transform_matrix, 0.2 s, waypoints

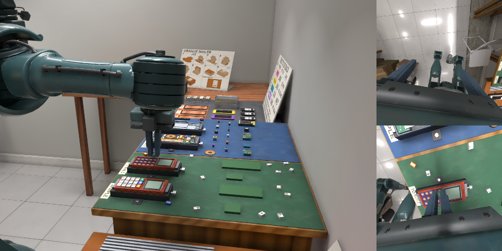R 330 -357 50, 0 0 -100, 33 -95 0, 9. L 313 162 269, 0 0 -100, 0 -100 0, 110. Base. Camera -349 -828 428, 83 44 -34, 47 -88 0
right matrix: 0.945 0.326 0.000 0.330 0.326 -0.945 0.003 -0.357 0.001 -0.003 -1.000 0.050; gripper: 0.009
left matrix: 1.000 0.002 0.000 0.313 0.002 -1.000 -0.001 0.162 0.000 0.001 -1.000 0.269; gripper: 0.110
base: 0.000 0.000 0.000

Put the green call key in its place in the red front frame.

right matrix: 0.945 0.326 0.000 0.332 0.326 -0.945 0.003 -0.358 0.001 -0.003 -1.000 0.047; gripper: 0.008
